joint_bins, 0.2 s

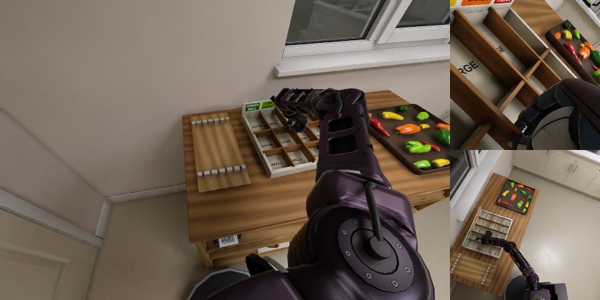R joints 88 64 -124 51 73 -66 106, 427 -628 60, 0 0 -100, -27 -96 0, 1, tips 14 34 104, 18 48 104, 3 47 106, -12 48 101, -23 54 92. Torso joints 685. Base. Head -34 49. Camera 115 -48 583, 54 -37 -75, -56 -83 0

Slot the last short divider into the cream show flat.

124 126 129 125 130 131 127 0 128 128 128 128 128 128 128 128 128 128 128 128 128 128 128 128 128 128 128 128 128
